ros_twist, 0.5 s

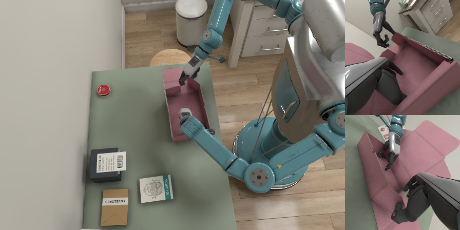R 528 -148 50, 23 11 -97, 75 61 25, 24, tips 17 20 107, 17 74 107, 6 43 75. L 562 47 17, 15 0 -99, -8 100 -1, 53, tips 14 1 124, 15 -90 126, 6 -44 68. Base. Camera 603 563 1143, 0 -45 -89, -100 8 -4

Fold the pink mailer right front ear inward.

right_twist: {linear: {x: 0.035, y: 0.096, z: -0.046}, angular: {x: -0.17, y: 0.30, z: 0.10}}
right_gripper: {position: 0.024}
right_thumb: {thumb_x: 0.000, thumb_y: 0.000, thumb_z: 0.000}
right_index: {index_x: 0.000, index_y: 0.000, index_z: 0.000}
right_middle: {middle_x: 0.000, middle_y: 0.000, middle_z: 0.000}
left_twist: {linear: {x: 0.000, y: 0.000, z: 0.000}, angular: {x: 0.00, y: 0.00, z: 0.00}}
left_gripper: {position: 0.038}
left_thumb: {thumb_x: 0.000, thumb_y: -0.006, thumb_z: 0.000}
left_index: {index_x: 0.000, index_y: 0.005, index_z: 0.000}
left_middle: {middle_x: 0.000, middle_y: -0.001, middle_z: -0.004}
cmd_vel: {linear: {x: 0.000, y: 0.000}, angular: {z: 0.000}}
